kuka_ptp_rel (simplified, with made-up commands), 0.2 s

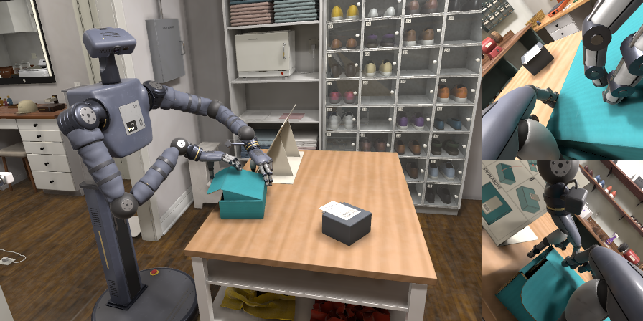R joints 23 7 -60 116 -14 -74 35, 459 92 946, 39 10 -92, 80 46 39, 96, tips 16 -18 121, 21 100 126, 4 106 125, -13 107 122, -28 104 102. L joints 57 49 -75 94 65 -32 6, 587 156 896, 12 -15 -98, -75 63 -19, 96, tips 15 12 123, 23 -107 123, 6 -106 125, -10 -40 66, -22 -39 60. Torso joints 748. Base. Camera 1027 -1155 1523, -35 87 -36, 94 34 -7

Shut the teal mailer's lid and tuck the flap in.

R: PTP_REL {A1 0.88, A2 -0.40, A3 0.24, A4 -1.37, A5 -0.29, A6 1.18, A7 -0.01}
R: GRIP(94.1)
R: SET_thumb({thumb_x -0.7, thumb_y 2.3, thumb_z 0.3})
R: SET_index({index_x 0.0, index_y 1.4, index_z -0.5})
L: PTP_REL {A1 0.00, A2 0.06, A3 0.02, A4 0.09, A5 -0.03, A6 -0.01, A7 0.04}
